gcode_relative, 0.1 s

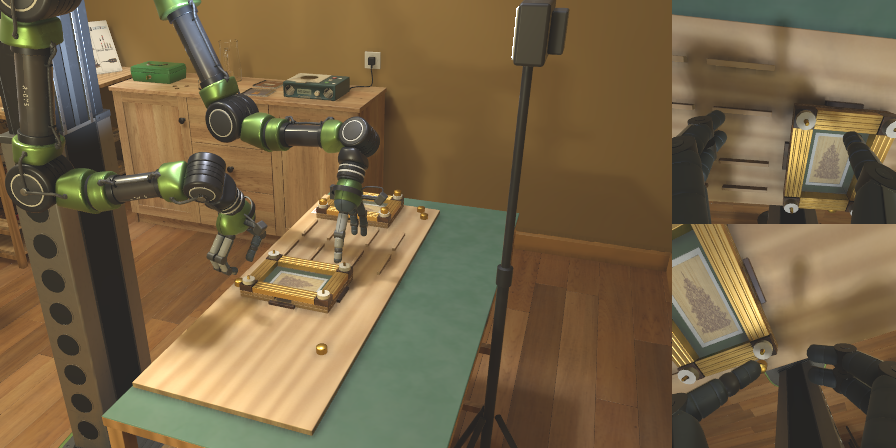R 372 -132 917, 0 0 -100, -36 -93 0, 42, tips 0 -30 129, 12 29 131, -12 29 130. L 565 37 916, 0 0 -100, -10 -99 0, 123, tips 0 72 146, 12 -68 147, -12 -68 147. Camera 888 -1212 1572, -25 87 -43, 96 27 -1

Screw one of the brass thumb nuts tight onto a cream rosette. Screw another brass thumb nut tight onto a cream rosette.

T1 G91 G1 X0.0 Y0.0 Z0.0 A0.0 B0.0 C0.0 S41.8
T2 G91 G1 X0.0 Y0.0 Z0.0 A0.0 B0.0 C0.0 S126.1
